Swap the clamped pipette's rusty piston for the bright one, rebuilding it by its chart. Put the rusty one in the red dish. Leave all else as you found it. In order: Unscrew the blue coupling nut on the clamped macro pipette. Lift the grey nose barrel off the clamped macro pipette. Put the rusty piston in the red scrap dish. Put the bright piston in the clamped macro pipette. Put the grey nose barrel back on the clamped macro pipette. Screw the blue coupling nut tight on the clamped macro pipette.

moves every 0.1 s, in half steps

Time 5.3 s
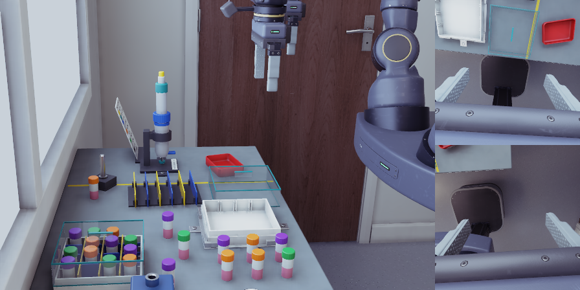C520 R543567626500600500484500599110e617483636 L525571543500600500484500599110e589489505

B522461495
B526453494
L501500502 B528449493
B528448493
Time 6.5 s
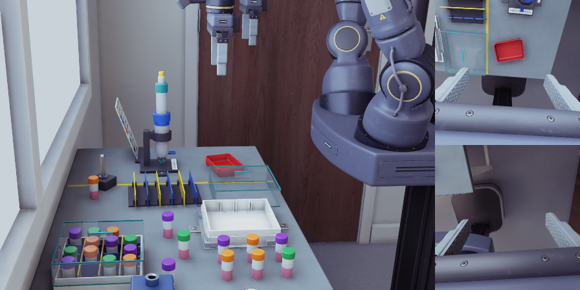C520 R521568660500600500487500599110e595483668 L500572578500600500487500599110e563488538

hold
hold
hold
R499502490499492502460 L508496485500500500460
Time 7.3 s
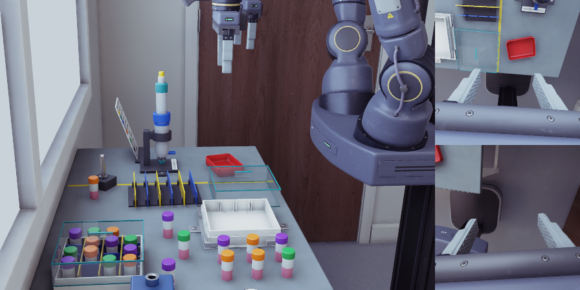C520 R517570652496600496461502592080e591483669 L505569565500600500487500599069e569486531

R473516433493442512500 L538476405
R473518433493442512500 L538476405
R471518433491442511500 L537476403
R471518433489446512500 L537476409
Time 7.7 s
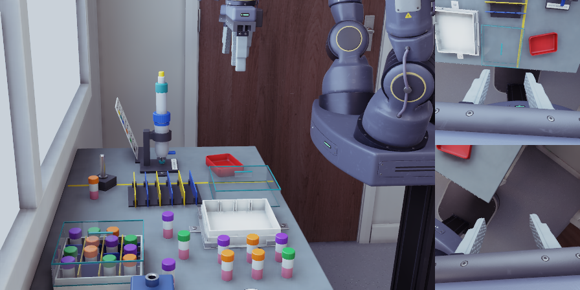C520 R510574638492599488426502567064e583484671 L512564545500600500487500599050e582484522

R467520435486450515500 L534476414
R462528436477462520500 L526482435
R453534437465474523500 L516490457
R446538441455486524500 L509496481
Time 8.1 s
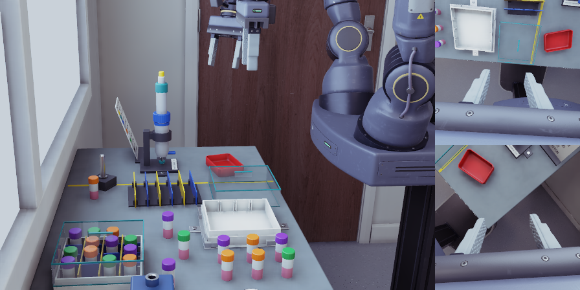C520 R502581624484593466411501546064e574486671 L517561533500600500487500599050e591483517

R441540443447492527500
R439540443444496528500 L502498501
R439540445443496526500e411580586
R440536447445496525500 L502498501
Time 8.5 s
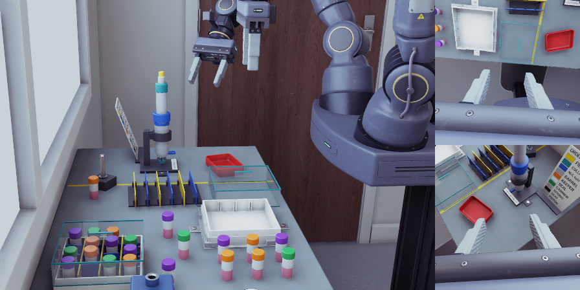C520 R489590612472569433409502541064e558496681 L517561532500600500487500599050e591483517

R441532451445498525500e413660627
R446530452445498525500e424692620
R449528457449498524500e442706597
R461520468462500520500
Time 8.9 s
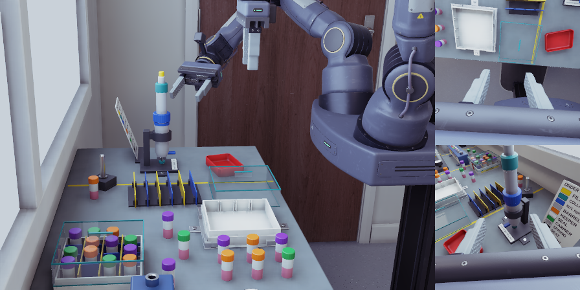C520 R478596602465535413408501538064e542532704 L517560533500600500487500599050e591483517

R475512478475500514500
R488504489485500507500
hold
R502498499
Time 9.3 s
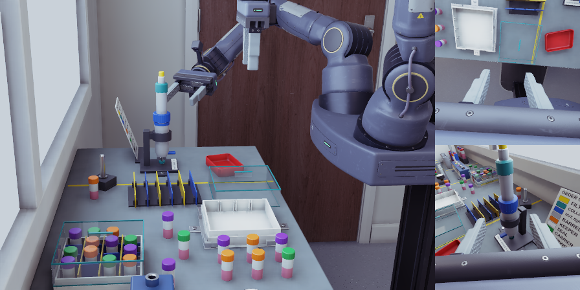C520 R475597600463526411408500538064e540548709 L517561533500600500487500599050e591483517

hold
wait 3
R503498497 L504498499
hold
hold
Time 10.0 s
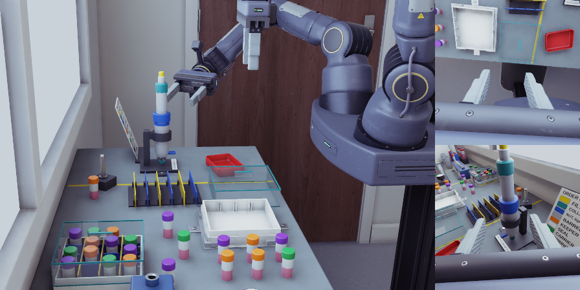C520 R475597600463526411408500538064e540548709 L517560533500600500487500599050e592483517

hold
R497502490500500500492
R490506476
R482512455
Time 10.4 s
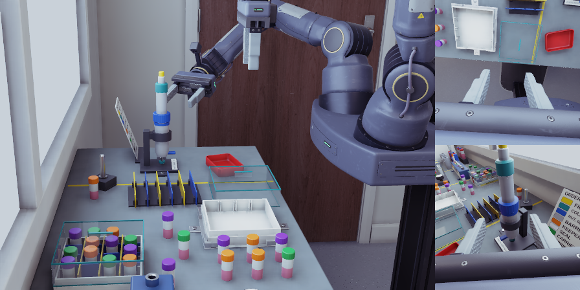C520 R474598597463526411408500538063e538549707 L517560533500600500487500599050e592483517

R475518439501500502500
R472520435
R475516439
R480508450
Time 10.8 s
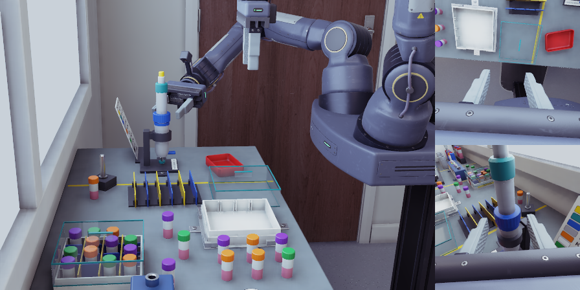C520 R468602584463526411408500538056e528558700 L517560533500600500487500599050e592483517

R485504459
R490502474
R495500483
hold
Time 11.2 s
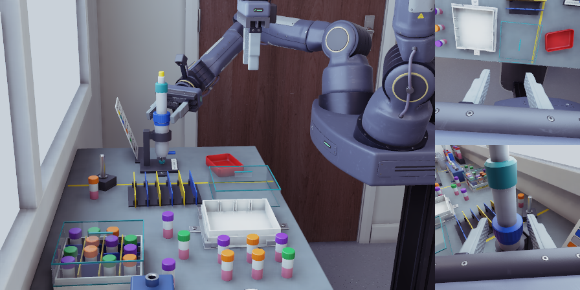C520 R466603578463526411408500538056e523561695 L517560533500600500487500599050e592483517

hold
hold
R502500499500500500460
R502500499500500500460
R502498499500500500460
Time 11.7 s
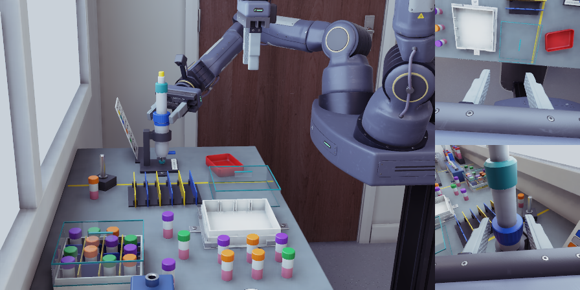C520 R465603578463526411408500538043e523561695 L517560533500600500487500599050e592483517

R502498499500500500460
R502498499500500500490
R502498499500500500490
R502498499500500500490
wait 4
R502498499500488500500
R504498499500476500500
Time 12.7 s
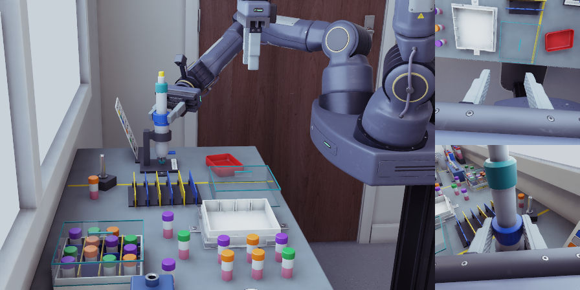C520 R466603578465526410407500536041e523559694 L517560533500600500487500599050e592483517

R504498499500468500500
R504498499500464500500
R504498499500462500500e473462446
R504498499500460500500
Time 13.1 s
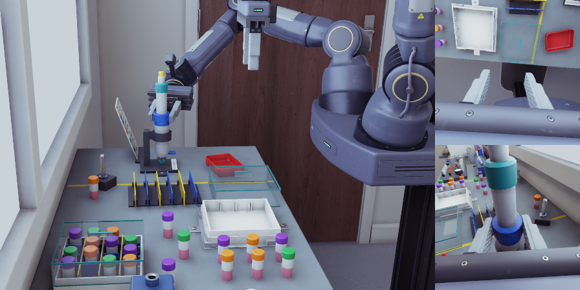C520 R466603578489526404401500512041e518548685 L517560532500600500487500599050e592483517

R504498499500464500500
R504498499500472500510
R502498499500484500505
hold
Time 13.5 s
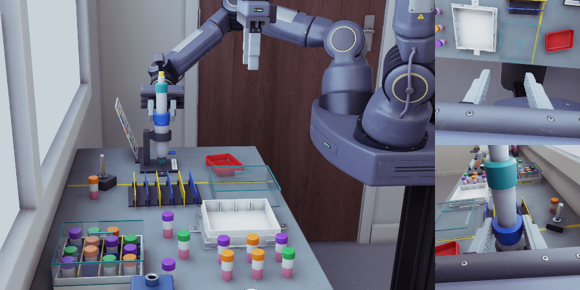C520 R467603578509526404400500491048e514548677 L517560533500600500487500599050e592483517

hold
hold
hold
R502500501
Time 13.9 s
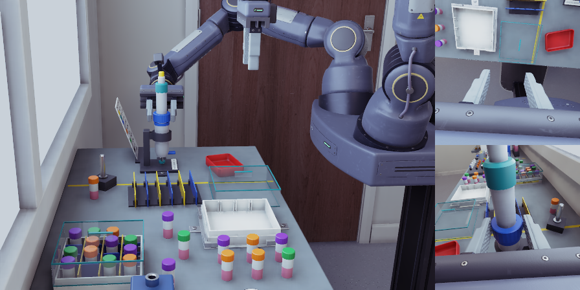C520 R467603578509526404400500491046e514548677 L517560533500600500487500599050e592483517

R509500508
R513498509
R513498488
R514498462
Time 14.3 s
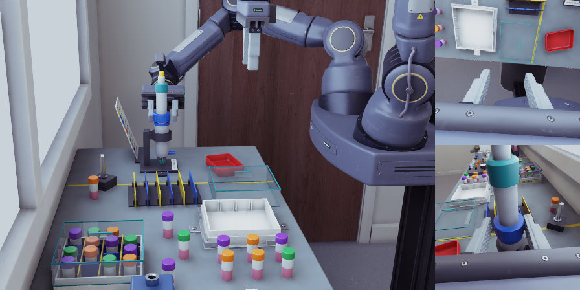C520 R467603578508526404400500492046e514547678 L517560533500600500487500599050e592483517

R516496443
R513496441
R500498460
R486498483
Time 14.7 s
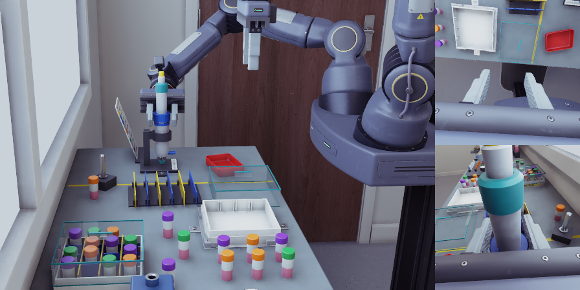C520 R468603568509526404400500491046e512549673 L517560533500600500487500599050e592483517

R482498516
R488498541
R487498559
R491498559
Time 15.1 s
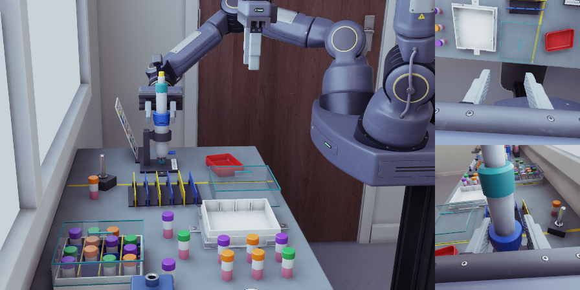C520 R466603576510526404400500490047e513549675 L517560532500600500487500599050e592483517

R502498541501500502500
R515500516
R520500483
R516498457
